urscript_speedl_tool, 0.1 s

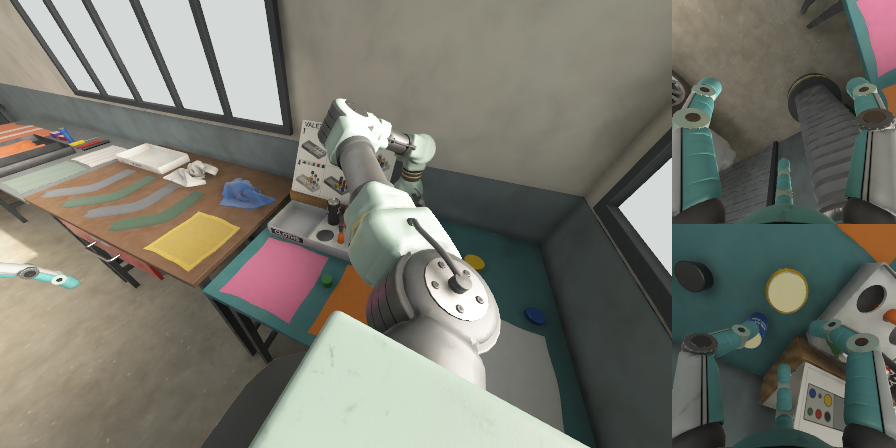R 233 508 612, 0 100 -1, -92 1 38, 66, tips 0 -41 146, 35 20 147, -36 21 146. L -478 317 136, 0 100 0, 50 0 87, 142, tips 0 82 147, 71 -41 147, -71 -41 147. Base. Head -60 42. Camera 664, 0 67 74, 100 0 0

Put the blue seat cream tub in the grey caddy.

speedl(in_tool([-0.166, -0.062, 0.041, 0.04, -0.01, 0.48]), a=5) # right
rq_move(137) # right
set_thumb([0.000, 0.000, 0.000]) # right
set_index([0.000, 0.000, 0.000]) # right
set_middle([0.000, 0.000, 0.000]) # right
speedl(in_tool([0.000, 0.000, 0.000, 0.00, 0.00, 0.00]), a=5) # left
rq_move(0) # left
set_thumb([0.000, 0.000, 0.000]) # left
set_index([0.000, 0.000, 0.000]) # left
set_middle([0.000, 0.000, 0.000]) # left
set_base([0.000, 0.000, 0.00])
set_head([0.00, 0.00])
